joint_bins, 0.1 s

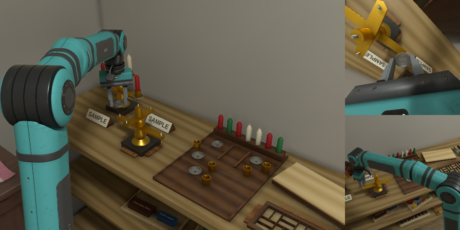R joints -40 10 94 0 77 -17, 593 439 149, 0 -1 -100, -83 55 0, 40. Camera -79 -537 782, 60 62 -51, 71 -70 -2

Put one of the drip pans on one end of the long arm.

128 128 128 128 128 128 3
